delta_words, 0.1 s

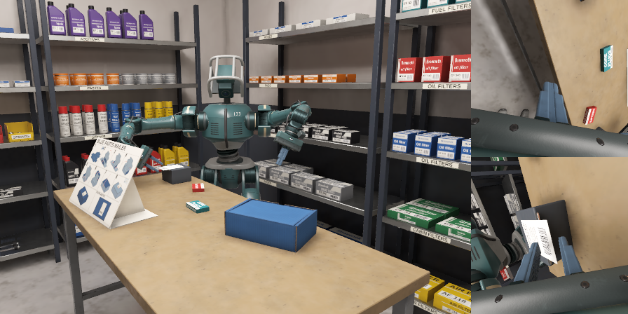R -389 415 1813, 71 59 39, -49 80 -34, 30. L 179 340 1537, -42 88 -22, -90 -44 -2, 0. Base. Camera 1303, 0 20 98, 100 1 0

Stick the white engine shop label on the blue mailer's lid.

R right 10 down 5 away 8 tipaway 1 tipright 3 L right 0 open 1 B500500500
